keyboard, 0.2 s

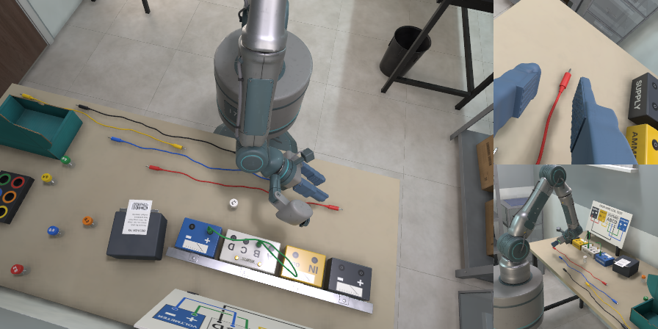R 229 750 261, 78 58 -21, -7 -25 -96, 38. Base. Camera 830, 4 91 42, 100 -4 0

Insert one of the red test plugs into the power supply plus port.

> d28 f8 s12 i2 e3 l7
